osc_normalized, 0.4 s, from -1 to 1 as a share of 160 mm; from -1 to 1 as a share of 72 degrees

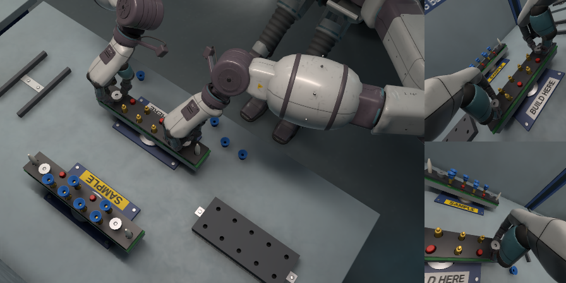R 753 -142 102, 0 1 -100, 94 -34 0, 9, tips 21 38 152, 24 78 154, 9 56 79. L 741 86 103, 1 3 -100, -94 34 0, 7, tips 21 -39 153, 23 -79 154, 9 -54 83. Base. Camera 1088 429 1058, -36 -27 -89, -63 78 2

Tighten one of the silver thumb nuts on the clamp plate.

[0.001, -0.004, 0.006, -0.001, -0.003, -0.213, 1.00, -0.015, -0.059, 0.025, -0.011, 0.061, 0.026, 0.000, 0.000, 0.000, 0.000, -0.001, -0.004, 0.001, 0.002, -0.210, 1.00, -0.005, 0.064, 0.025, -0.010, -0.062, 0.025, 0.000, -0.007, -0.006, 0.000, 0.000, 0.000]
